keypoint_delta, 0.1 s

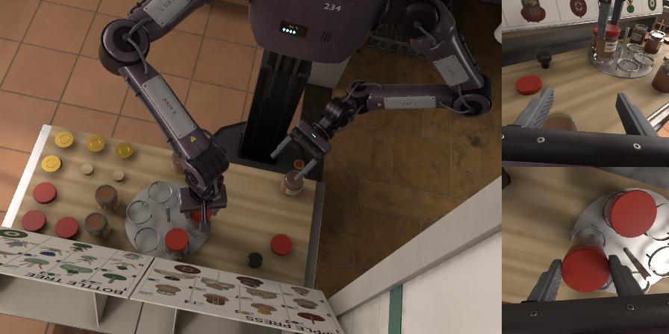R 30 1215 446, 0 100 0, -99 0 -17, 58. L 256 1218 593, -67 34 -66, -70 0 71, 79. Base. Camera 2227, 12 90 43, 99 -13 0

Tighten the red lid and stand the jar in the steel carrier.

R495502499486499499512499502 L551518499495501518484501508 B500500500
